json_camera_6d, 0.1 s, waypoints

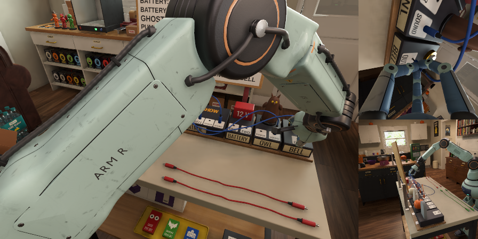R 392 42 662, 30 24 92, 37 -92 12, 2, tips 0 -6 141, 10 2 143, -10 2 143. Base. Camera 491, 0 -83 -56
{"arm": {"position": [0.392, 0.042, 0.662], "rotation": [-0.880, -0.307, 0.363, 0.371, -0.920, 0.123], "gripper": 0.002, "thumb": [0.000, -0.006, 0.141], "index": [0.010, 0.002, 0.143], "middle": [-0.010, 0.002, 0.143]}, "base": [0.000, 0.000, 0.000]}

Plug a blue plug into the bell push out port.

{"arm": {"position": [0.391, 0.046, 0.664], "rotation": [-0.881, -0.303, 0.364, 0.365, -0.924, 0.114], "gripper": 0.000, "thumb": [0.000, 0.000, 0.137], "index": [-0.008, -0.004, 0.132], "middle": [0.008, -0.005, 0.132]}, "base": [0.000, 0.000, 0.000]}
